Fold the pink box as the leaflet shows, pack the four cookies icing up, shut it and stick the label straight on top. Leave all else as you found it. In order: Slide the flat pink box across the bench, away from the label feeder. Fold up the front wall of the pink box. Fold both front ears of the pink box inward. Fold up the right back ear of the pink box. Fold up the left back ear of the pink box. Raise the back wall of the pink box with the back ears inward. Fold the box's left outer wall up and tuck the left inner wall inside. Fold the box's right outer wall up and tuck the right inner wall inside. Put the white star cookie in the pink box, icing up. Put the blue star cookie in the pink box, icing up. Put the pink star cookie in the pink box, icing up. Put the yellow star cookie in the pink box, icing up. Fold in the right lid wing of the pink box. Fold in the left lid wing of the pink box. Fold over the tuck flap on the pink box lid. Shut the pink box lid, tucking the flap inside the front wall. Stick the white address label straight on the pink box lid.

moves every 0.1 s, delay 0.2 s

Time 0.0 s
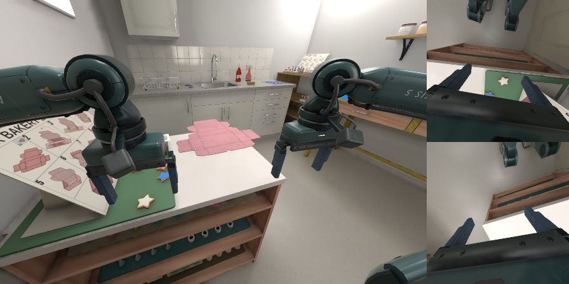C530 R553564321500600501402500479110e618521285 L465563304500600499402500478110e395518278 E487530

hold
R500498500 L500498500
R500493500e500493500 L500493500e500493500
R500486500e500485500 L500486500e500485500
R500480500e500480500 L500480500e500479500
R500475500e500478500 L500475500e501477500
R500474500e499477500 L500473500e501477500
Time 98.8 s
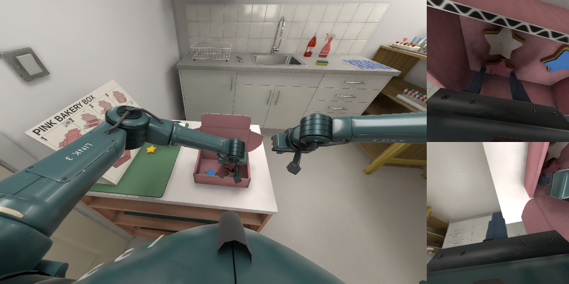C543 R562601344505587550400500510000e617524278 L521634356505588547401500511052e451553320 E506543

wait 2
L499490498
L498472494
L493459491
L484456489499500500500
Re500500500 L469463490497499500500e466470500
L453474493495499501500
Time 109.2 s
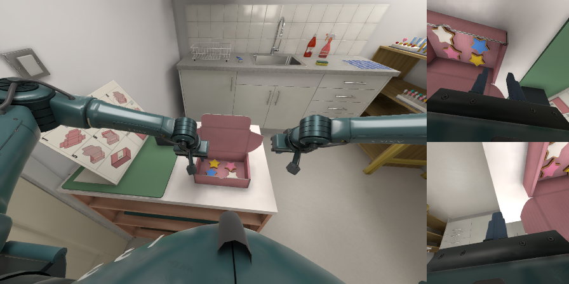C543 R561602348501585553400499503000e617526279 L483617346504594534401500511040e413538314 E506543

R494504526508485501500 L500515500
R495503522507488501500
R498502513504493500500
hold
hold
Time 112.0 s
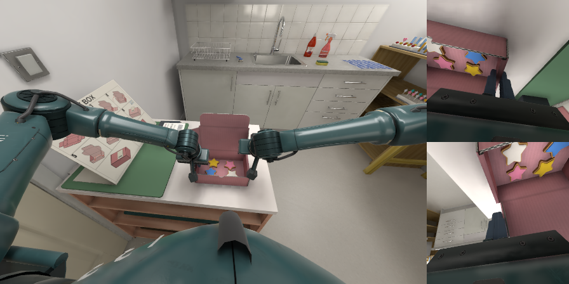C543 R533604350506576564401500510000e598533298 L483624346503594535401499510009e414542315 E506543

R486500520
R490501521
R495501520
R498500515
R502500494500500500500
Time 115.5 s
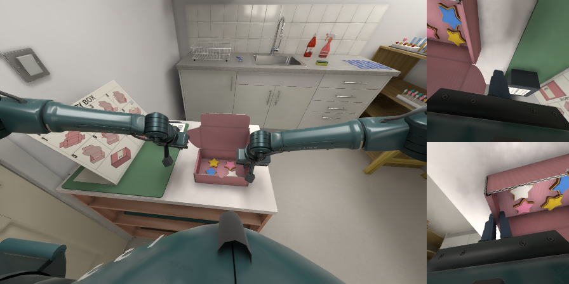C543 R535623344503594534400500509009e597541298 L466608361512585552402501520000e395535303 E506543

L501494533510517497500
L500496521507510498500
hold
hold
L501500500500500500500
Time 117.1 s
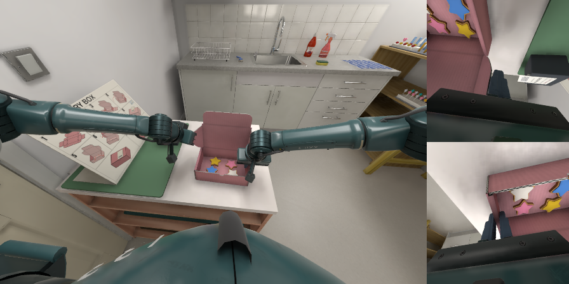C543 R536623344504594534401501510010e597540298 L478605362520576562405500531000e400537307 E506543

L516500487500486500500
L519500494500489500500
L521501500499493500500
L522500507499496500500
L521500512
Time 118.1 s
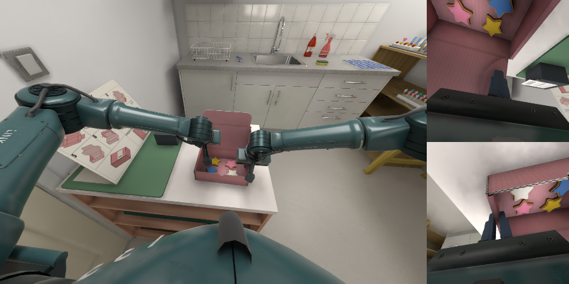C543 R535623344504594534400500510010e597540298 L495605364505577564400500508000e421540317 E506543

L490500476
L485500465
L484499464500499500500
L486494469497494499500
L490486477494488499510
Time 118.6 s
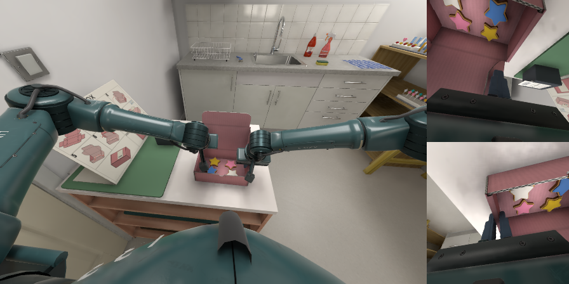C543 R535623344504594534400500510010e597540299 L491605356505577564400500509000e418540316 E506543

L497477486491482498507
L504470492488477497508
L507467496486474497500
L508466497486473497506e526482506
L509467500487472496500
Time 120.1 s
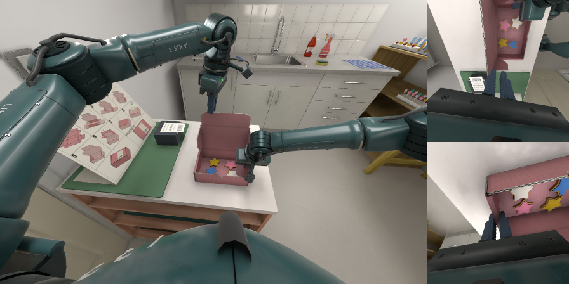C543 R535623344503594534400500509009e597540298 L500567365494600506477504403010e443524319 E506543

L501502512502495497500
hold
hold
L500501501500500500500
hold
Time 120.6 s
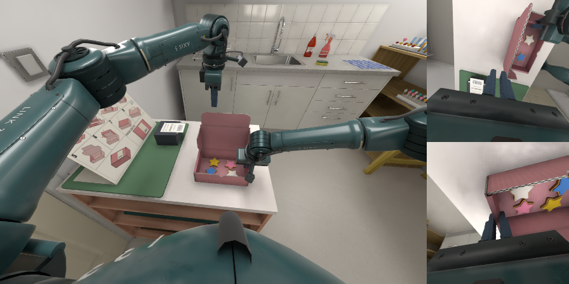C543 R535623344503594534400500509009e597541299 L502568372501600507491507401010e446526319 E506543

L501507501
L503518502500501500500
L503523499501501500500
L501518493502501500500
L499511487503501500500
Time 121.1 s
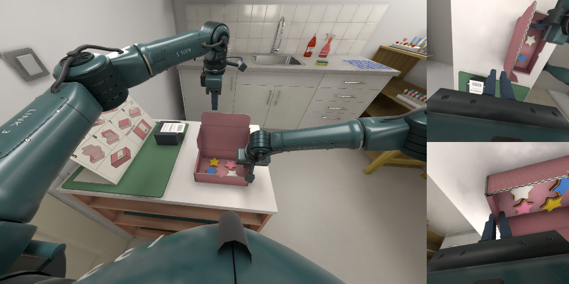C543 R535623344503594534400500509009e597541298 L502573373501600507491507401010e446527320 E506543

L499506483
L499506483501500500531
L499511485
R500502500 L500517488499500500540
L500523492499500500537
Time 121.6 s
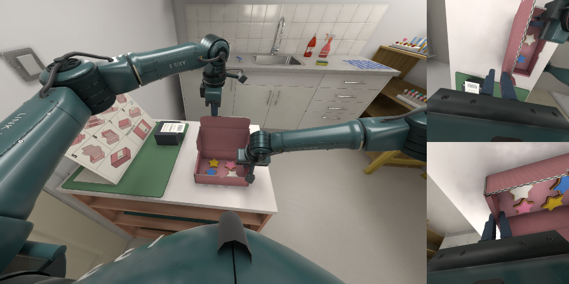C543 R535623343503594535400500508010e597541299 L502578366501599511490511401019e439530320 E506543

L500527496499500500529
L500528499
L500526499
L500524496499500500493
L500524494497500501485
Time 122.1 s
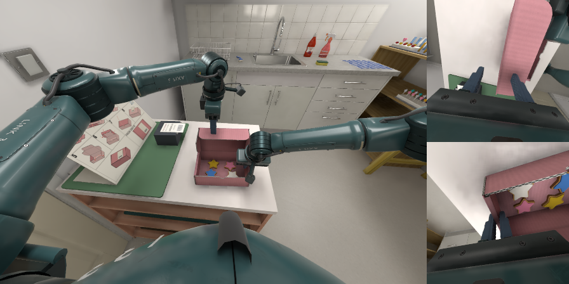C543 R535623343503594535400500508010e597541298 L502588363501599510490510401062e436535320 E506543

L500525494496500501500
L500526496494500500494
L499527497492500500500
L499521498493500501500
L500511499
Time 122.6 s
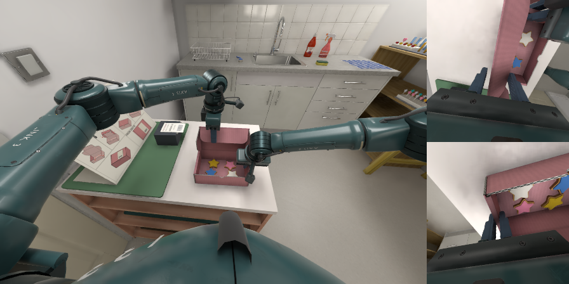C543 R535623344503594535400500508010e597541298 L501600360500600501490501400046e437542321 E506543

hold
L500501501
hold
R500501500499500500511
R500500499
R500496497500500500518
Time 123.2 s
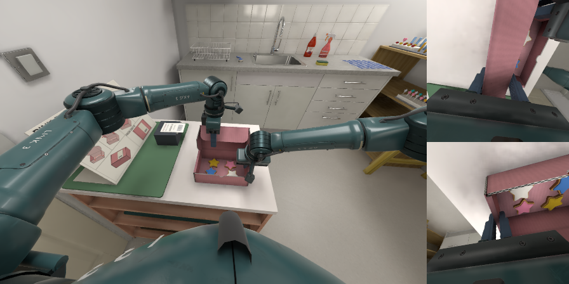C543 R535623344503594535400500509010e597541298 L501603359500600498490498401046e438543321 E506543

R499490494502500500500
R499483488505500499500
R498476482507501499500
R498478483506501500500
R499488492503500500500
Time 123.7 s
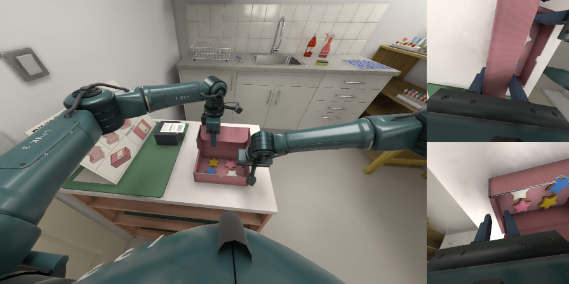C543 R535617338504591540400500509028e599537297 L501603359500600498490498401046e438543321 E506543

R500498498
hold
R504498501500500505491 L500501499502500500500
R512493504500500515500 L500502497505500499500
R517489507501500522487 L500502495507500499500
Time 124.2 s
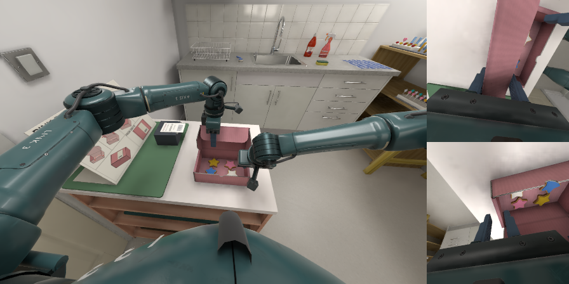C543 R535613336501590543400497509024e602536295 L501603359500600499490499400046e438543321 E506543

R516486508501500525500 L500502495507500500500
R511484510501500524497e531503465 L499502495508500500500
R504482514501499524500e521500473 L499502495508500499500e489496497
R497482515500499521495e512502484 L499502496506500499500
R493484513500499517500
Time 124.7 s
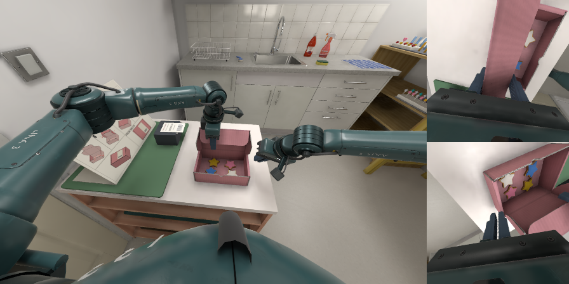C543 R541606340467584544409460509005e619537279 L501603357501599512490512401046e433542320 E506543

R490491509500499512500
R489496504500500507500
R490501499500500504500 L500502498504500500500
R492506494 L499505494512500499500
R495510491 L499507491518500498500
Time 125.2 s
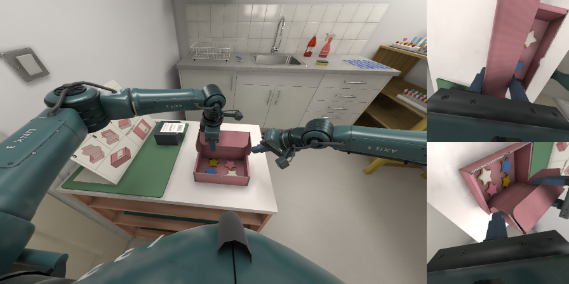C543 R536601345447573543422438508000e622540275 L501604356501598517490517402046e431541320 E506543

R497512489 L499509490520500498500
R500513490 L499510491521500498500
R501514491 L499511491521500498500
R504512492 L499512492520500498500
R507510493 L500512493520500498500
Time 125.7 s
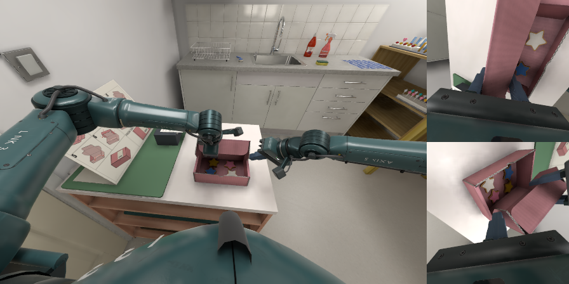C543 R535607340447573543422438508000e623543274 L500608351505586551492551414046e425543319 E506543

R508506496 L500509495515500498500
L500505497508501499500
L500502499
hold
hold
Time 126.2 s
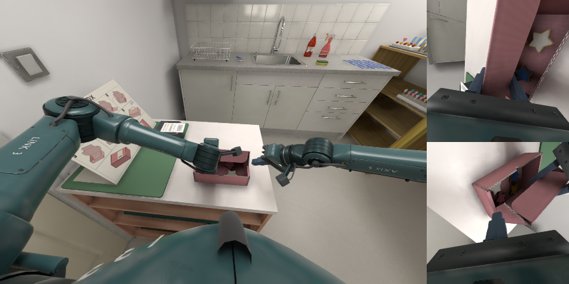C543 R537610338447573543422438508000e624544272 L500611349507573568493568427046e425547318 E506543

R522495499499499495500 L500507497503499500500
R544490498498498491500 L499513494505499500503
R549489497497498491500e513484474 L499518491501499500500
R540491497497498493500e508489481 L499518491494499501500
R524495499498499495500 L498518491484500502500
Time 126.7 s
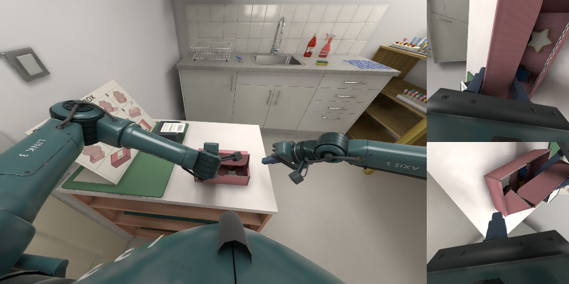C543 R552606337453579540416446508000e628539265 L500614348507569572494573432051e427550319 E506543

L498517490475500503500
L497517489468500504500
L497518488462501504500
R500501502 L497520486459501504497
L496523483457501504512
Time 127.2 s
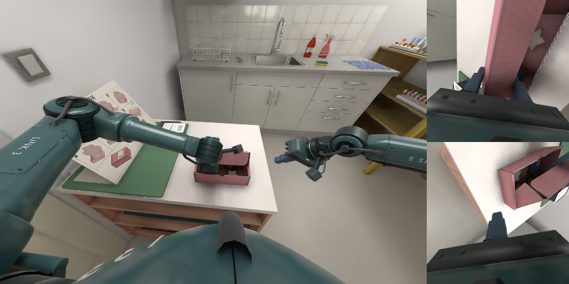C543 R558605337456581539414450508000e630538262 L500612347505582557493557418056e426547319 E506543

L496525481460501504500
L496518483468500504516
L495523478474500504500
L496517484482500502500
L496524484485500502500
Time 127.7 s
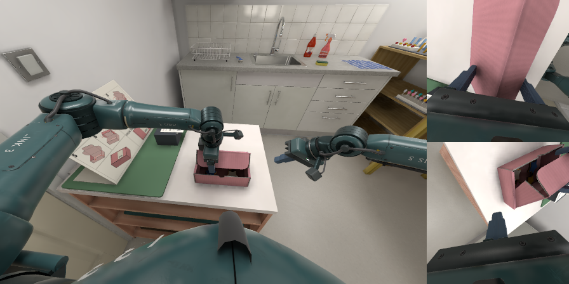C543 R558605337456581539414450508000e629538262 L500611342502599516491516402091e427544319 E506543

L496530486
L496534488
L496537488
L496536487
L496536486
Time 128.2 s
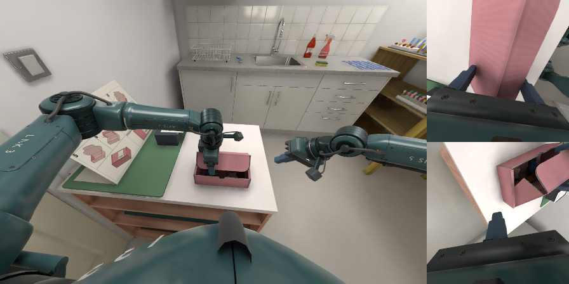C543 R558605337456581539414450508000e630538263 L501613342503598520491520402091e426545320 E506543

hold
L495534487479500503505
hold
hold
hold
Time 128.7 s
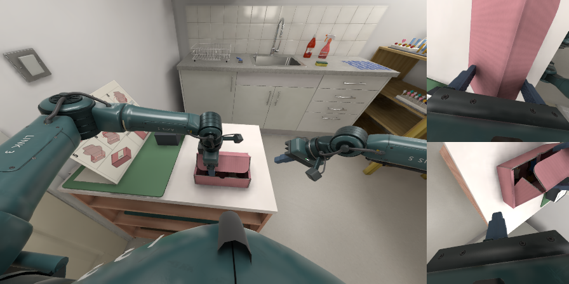C543 R558605337456581539414450508000e630538263 L500613341504597522492522403092e426545320 E506543

hold
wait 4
R501503505
R502504506
R501504506
hold
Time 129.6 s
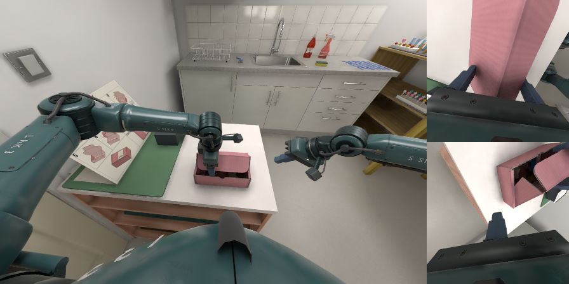C543 R558605338456581539414450508000e630538263 L500613341504597522492523403091e426545320 E506543

hold
hold
R489504502500500502500 L496529489482500503507
R478507501501500505500 L497523491485500503508
R473508501501500506500 L498517493488500502500
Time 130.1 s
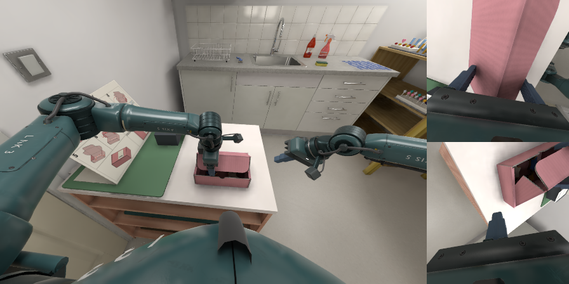C543 R558605338456581539414450508000e629538263 L500613341504597523492523403091e426545320 E506543

R473508501501501505500 L499511496492500501500
R472507500501501505500 L499505498496500501500e503497501
R474507500502501505500e493506513 L500501500499500500490e500496500
R480505499502500504500 L500500503504500500500
R486503499501500503500 L500499506509500500500
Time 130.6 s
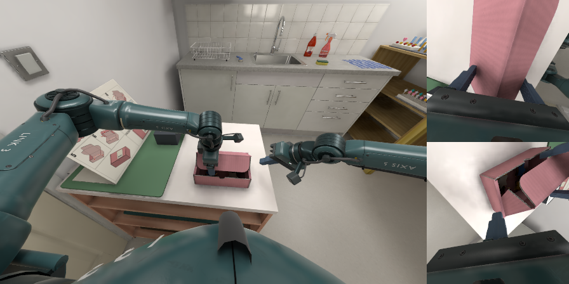C543 R542608337448575542420441507000e625541270 L500612340503597523491524403089e425543319 E506543

R493503499 L501501506512499500490
L501499507513499500476
L500500506514500500500
L500501505514500499490
L500501505514500499492
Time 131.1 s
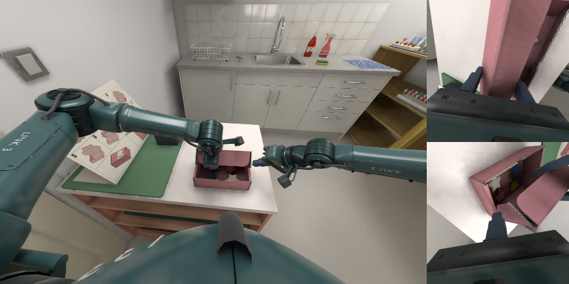C543 R538610337446573542421439507000e624543271 L500611344504590544492544411057e426543319 E506543

L501500505514500499490
L501500504513500499496
L501499504512500499500
L500500502508500499500
hold
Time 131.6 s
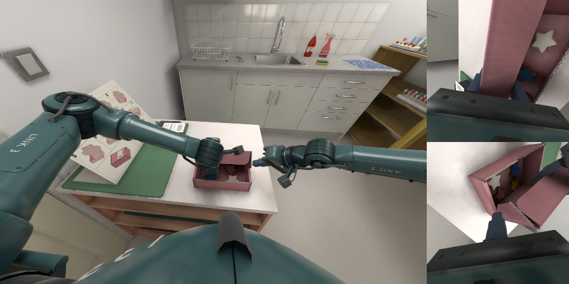C543 R538610336446573542421439507000e624543271 L501611346505576565493565424048e427545319 E506543

hold
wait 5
R500500499
R500499497 L499501500
hold
hold
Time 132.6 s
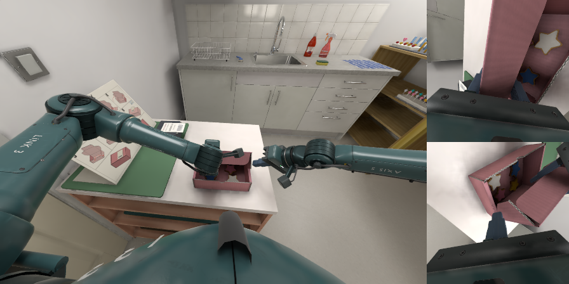C543 R538610336446573542421439507000e624543271 L501611346505574567493567426048e427546319 E506543

hold
R496500496 L500501499499500500500
R493500491 L500501498498500500500
R493501491 L500501497498500500500
R494501495500499500500 L500502497498499500500
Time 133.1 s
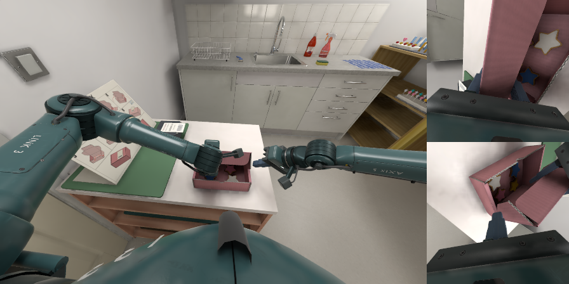C543 R538610335446573542421439507000e625543271 L500611346505575566493566425048e427546319 E506543

R495502498 L500502497498499500500
R496502498 L500502497498500500500
R497503498 L500502497
R498503498 L500503496
R499504499 L500504496
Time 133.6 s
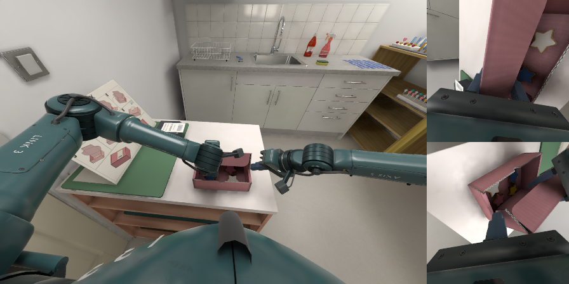C543 R535610332446573542421439506000e624544271 L500612344505578563494563423048e427546319 E506543

R499504499 L500505496
R500504499 L500506496499500500500
R500504499 L500508495498500500500
R500504500 L500509494497500500500
R500504500 L499511494496500500500
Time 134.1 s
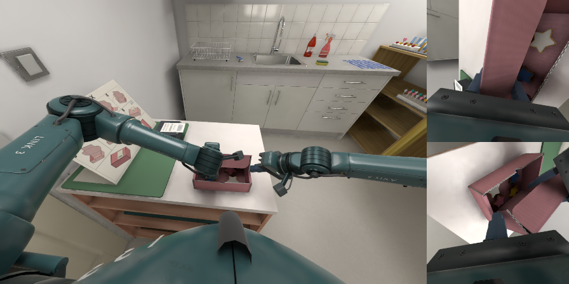C543 R534612332446573542421438506000e624546272 L500613343505577564494564423048e427547319 E506543

L499510495
hold
L499510496
hold
hold
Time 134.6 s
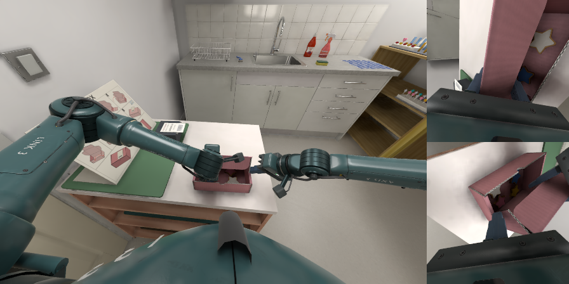C543 R534613331446573542421438506000e624546272 L500613342505576565494565424048e428547319 E506543

hold
R505499500 L499506498496500500500
R510498500 L499503499498500500500
R512496501499502501500 L499501500
R510494502497504503515 L500500501
R507491506494508505500 L500500501496499501500
R505488510491512507525 L500500500495499501500
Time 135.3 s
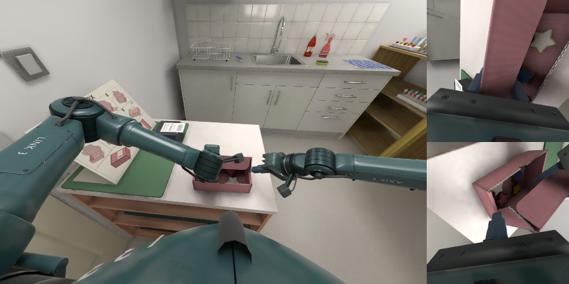C543 R537612331446573542422438507000e626545269 L500613342505575565494566425048e427547319 E506543

R503487511490513507500e499492503
R501488510491512507519 L499501500e501497500
R499489510492511507500 L499501500499500500500e502497500
R498490509492510506506 L500502500499500500506
R495492507493509505500 L500502499495500500500
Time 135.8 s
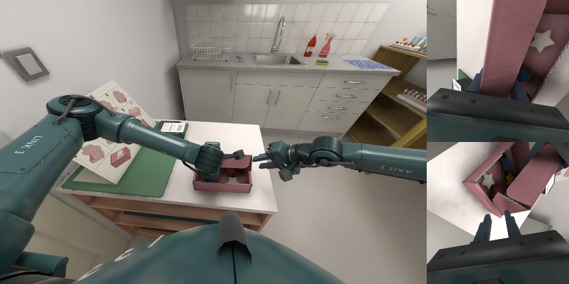C543 R540606336446573542434432533037e626542269 L500613342504579562495562422047e427546319 E506543

R490493506496507504500 L500501498492500501509
R487498504498504502500 L499500497490500501500
R486500502499501501500 L500499495488500501510
R487502499 L499500494486500501500
R490503498 L499499494486500501512
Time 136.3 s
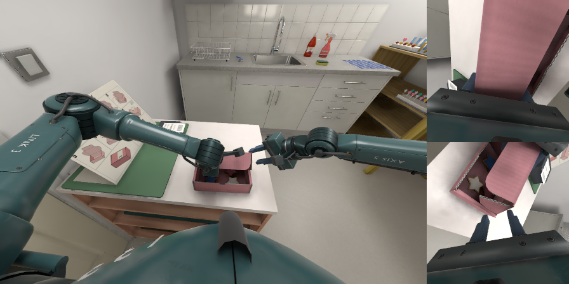C543 R535603339446573542444432547040e623542274 L500613341503585552494552415064e426545319 E506543

R493503496 L500498493486500501500
R496504496 L500498492486500501517
L500497492486500500500
L499496493487500501514
L499493494488500501500
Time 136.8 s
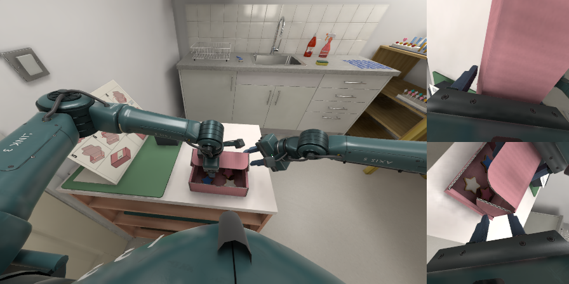C543 R531604338445573541444431547040e622543275 L500612337502595530494531405090e426544319 E506543

L499491495490500500506
L495491497492500499500
L489492499494501497500
L480495502496501494500
L473499503498501491500
